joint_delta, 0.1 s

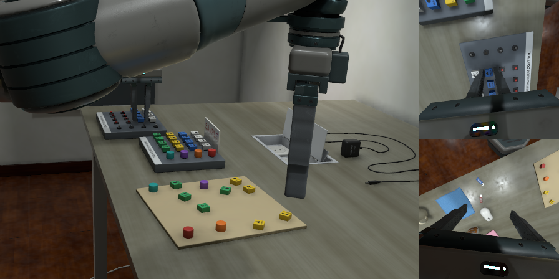R joints 104 44 -87 80 -82 104 -126, 673 -340 283, 0 0 -100, 29 96 0, 128. L joints 62 93 -75 88 92 -77 99, 413 728 46, 0 0 -100, -97 -23 0, 29. Torso joints 611. Base. Camera 491 -1001 534, 9 95 -31, 100 -7 5

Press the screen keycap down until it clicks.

L508503512504500480501500 B500500500
